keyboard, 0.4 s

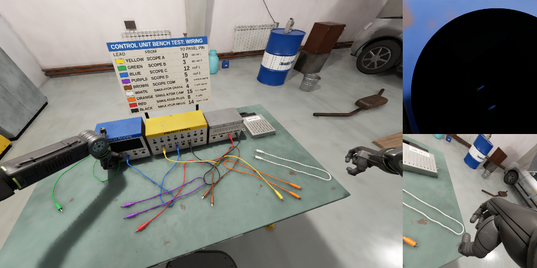R 488 416 251, -5 100 3, 50 0 87, 13, tips 14 21 90, 14 58 92, 6 36 62, -8 34 55, -18 33 50. L -382 570 377, 47 80 37, 78 -58 25, 0, tips 12 -30 89, 15 -48 92, 5 -38 53, -9 -36 47, -18 -35 42. Base. Head 0 46. Camera 604, 0 72 70, 100 0 0

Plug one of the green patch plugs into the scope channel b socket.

R> w1 L> a3 r7 s8 z5 thumb -2 10 3 index -2 -10 4 B 0 0 -0.1
